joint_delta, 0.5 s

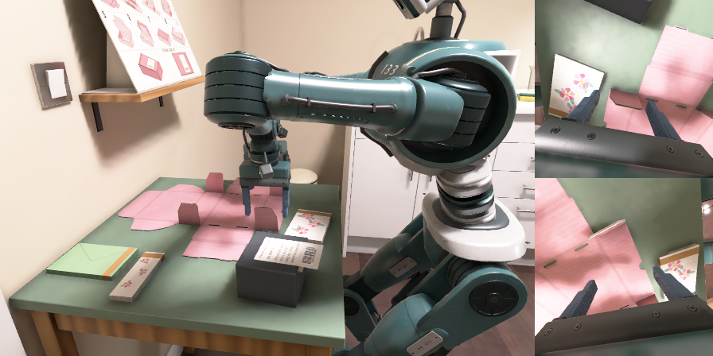R joints 81 29 -90 106 88 -83 -5, 395 -54 848, -10 11 -99, -98 16 11, 98. L joints 100 27 -114 115 91 -69 -1, 370 75 838, -1 0 -100, 100 7 -1, 80. Torso joints 337. Base. Camera 186 785 1217, 23 -90 -37, -97 -24 -2

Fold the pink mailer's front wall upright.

R478450490428521492349512 L477489473489468529507500 T499 B500500500
